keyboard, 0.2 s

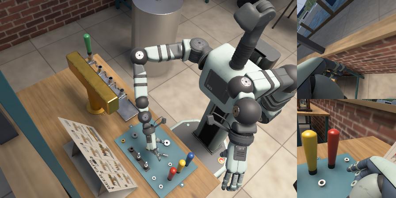R 142 1161 505, 61 78 -15, -25 1 -97, 58, tips 12 -9 104, 14 87 105, 5 36 63, -8 34 55. L 271 695 246, -1 100 0, 8 1 100, 81, tips 13 10 103, 18 -89 104, 3 -89 105, -11 -90 102. Base. Camera 1237, 5 81 58, 100 -7 0

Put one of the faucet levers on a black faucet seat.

R> z2
